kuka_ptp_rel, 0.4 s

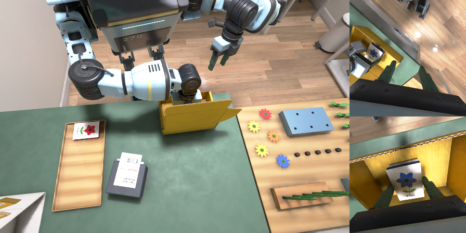R joints 125 1 -95 84 -95 86 -86, 511 66 46, 15 -4 -99, 19 98 -1, 74. L joints 114 61 -57 131 -77 102 -95, 397 241 171, 9 -16 -98, -24 95 -18, 60. Torso joints 329. Base. Camera 785 -102 707, -38 17 -91, 33 94 4

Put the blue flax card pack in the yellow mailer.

R: PTP_REL {A1 -0.98, A2 -0.23, A3 -0.76, A4 -0.49, A5 -0.60, A6 -0.69, A7 -0.29}
R: GRIP(89.8)
